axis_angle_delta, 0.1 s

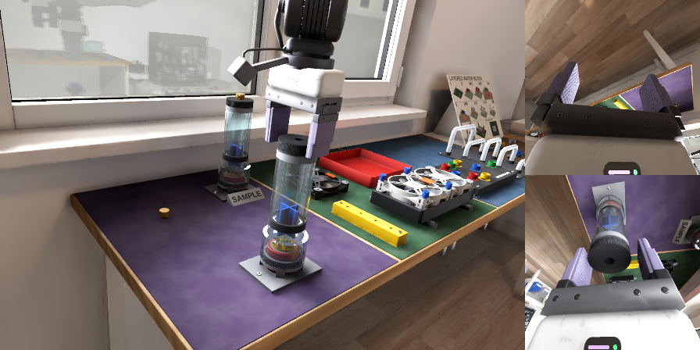R 220 -167 217, 0 0 -100, -67 -75 0, 70. L 521 164 283, 0 0 -100, 0 -100 0, 94. Base. Camera 752 -178 360, -93 -6 -36, -10 99 10

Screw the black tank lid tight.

right position: 0.2 0.1 0.1; rotation: 0.06 -0.01 1.00 8.8
left position: 0.0 0.0 0.0
base: 0.0 0.0 0.0
